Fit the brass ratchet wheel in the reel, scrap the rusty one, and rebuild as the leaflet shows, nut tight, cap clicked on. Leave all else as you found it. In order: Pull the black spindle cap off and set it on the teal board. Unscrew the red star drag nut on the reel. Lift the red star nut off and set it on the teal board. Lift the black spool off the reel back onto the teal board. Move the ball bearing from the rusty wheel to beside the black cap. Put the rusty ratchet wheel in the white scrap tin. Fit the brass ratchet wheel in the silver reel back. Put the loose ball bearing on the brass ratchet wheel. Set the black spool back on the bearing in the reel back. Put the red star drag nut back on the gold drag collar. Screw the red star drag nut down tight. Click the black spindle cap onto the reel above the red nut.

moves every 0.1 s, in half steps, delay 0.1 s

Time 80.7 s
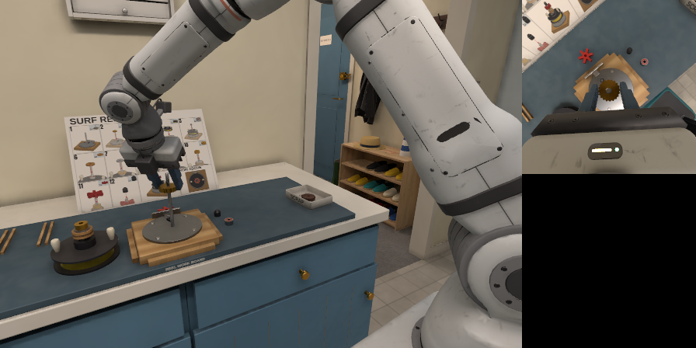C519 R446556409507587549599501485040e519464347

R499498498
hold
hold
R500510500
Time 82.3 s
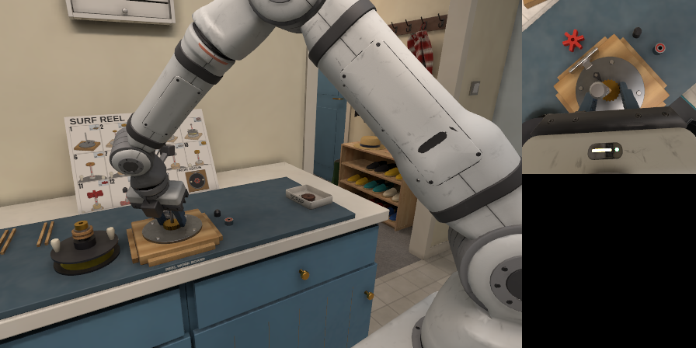C519 R446579409507587550599501485040e510471351

R500500500
hold
R500500500500500500513
hold
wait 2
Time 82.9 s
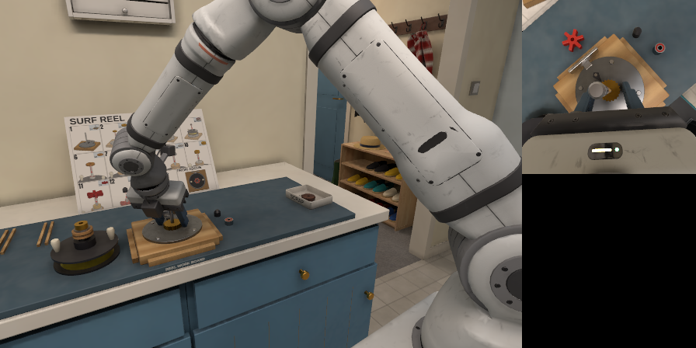C519 R446579409507587550599501485053e510471351

R500490500
R500474500
R500448500
R500422500
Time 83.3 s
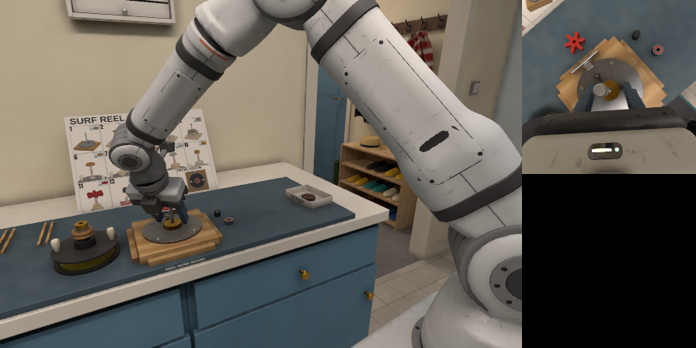C519 R446574409507587550599501485053e512469350

R500402500
R500392500
R504390501500500500482
R507390504
